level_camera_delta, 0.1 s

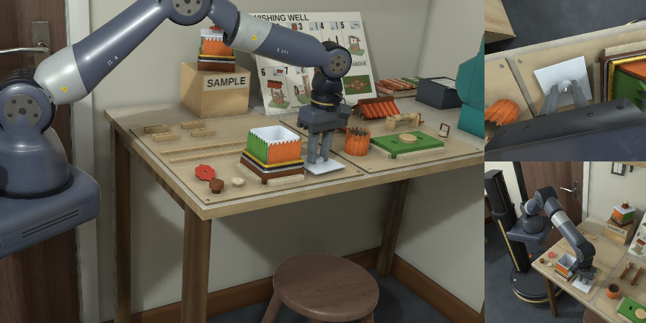R 207 484 1193, 0 100 1, -81 0 -58, 27. Base. Camera 507, 3 39 92, 100 -7 0

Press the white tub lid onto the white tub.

R500500500500500500488
